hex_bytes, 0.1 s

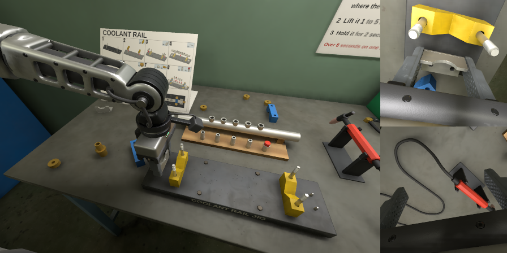R 400 185 147, 7 100 6, -66 0 75, 110. L -72 344 240, 0 100 0, -25 0 -97, 56. Base. Head 14 42. Camera 402, 0 68 74, 100 0 0

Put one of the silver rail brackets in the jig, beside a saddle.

80080080080080080000080680081E80080080095F800800800800800
